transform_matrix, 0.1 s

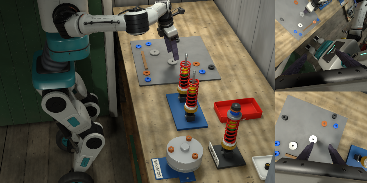R 521 -155 98, 23 2 -97, 15 -99 2, 66. L 276 92 466, -28 -31 -91, -51 -76 41, 128. Base. Camera 76 -1685 1124, 14 77 -62, 98 -18 -1
right matrix: 0.961 0.153 0.230 0.521 0.153 -0.988 0.019 -0.155 0.230 0.017 -0.973 0.098; gripper: 0.066
left matrix: 0.817 -0.507 -0.276 0.276 -0.575 -0.756 -0.312 0.092 -0.050 0.414 -0.909 0.466; gripper: 0.128
base: 0.000 0.000 0.000

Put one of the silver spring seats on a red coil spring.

right matrix: 0.953 0.239 0.185 0.534 0.235 -0.971 0.043 -0.118 0.190 0.002 -0.982 0.081
left matrix: 0.817 -0.507 -0.277 0.276 -0.575 -0.756 -0.314 0.092 -0.050 0.415 -0.908 0.466
